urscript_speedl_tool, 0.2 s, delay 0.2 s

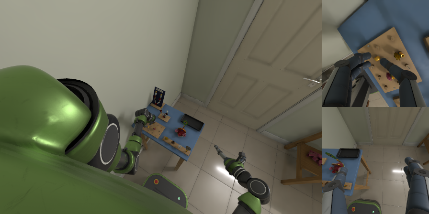R 393 749 192, 31 64 70, 91 0 -41, 126, tips 0 -75 146, 12 74 147, -12 74 147. L -108 971 482, -21 98 6, 92 18 35, 19, tips 0 19 145, 12 -18 146, -12 -17 147. Base. Head 32 56. Camera 1024, 0 83 56, 100 0 0

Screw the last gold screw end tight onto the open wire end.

speedl(in_tool([0.000, 0.000, 0.000, 0.00, 0.00, 0.00]), a=5) # right
rq_move(0) # right
set_thumb([0.000, 0.000, 0.000]) # right
set_index([0.000, 0.000, 0.000]) # right
set_middle([0.000, 0.000, 0.000]) # right
speedl(in_tool([-0.002, 0.001, -0.017, -0.13, 0.12, 1.35]), a=5) # left
rq_move(214) # left
set_thumb([0.000, 0.000, 0.000]) # left
set_index([0.000, 0.000, 0.000]) # left
set_middle([0.000, 0.000, 0.000]) # left
set_base([0.000, 0.000, 0.00])
set_head([0.00, 0.00])
